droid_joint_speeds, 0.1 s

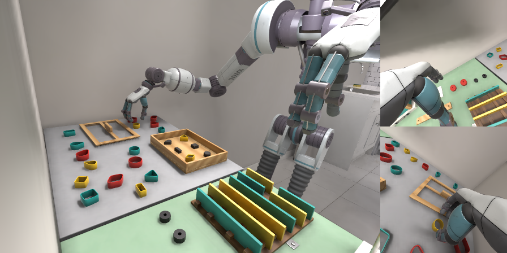R joints -3 44 22 106 48 -66 -1, 521 -596 58, 0 0 -100, 100 -6 0, 45, tips 21 25 153, 34 91 154, 9 91 154. L joints 58 61 -35 128 52 -90 50, 598 280 333, 0 0 -100, -100 0 0, 119, tips 22 14 152, 30 -130 154, 6 -130 154. Torso joints 547. Base. Camera 991 404 416, -61 -72 -34, -78 63 7

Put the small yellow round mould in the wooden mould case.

[0.00, -0.04, -0.04, -0.03, -0.04, 0.06, -0.02, 0.62, 0.000, 0.000, 0.000, 0.000, 0.000, 0.000, 0.000, 0.000, 0.000, 0.00, 0.00, 0.00, 0.00, 0.00, 0.00, 0.00, 0.00, 0.000, 0.000, 0.000, 0.000, 0.000, 0.000, 0.000, 0.000, 0.000, 0.000, 0.000, 0.000, 0.00]
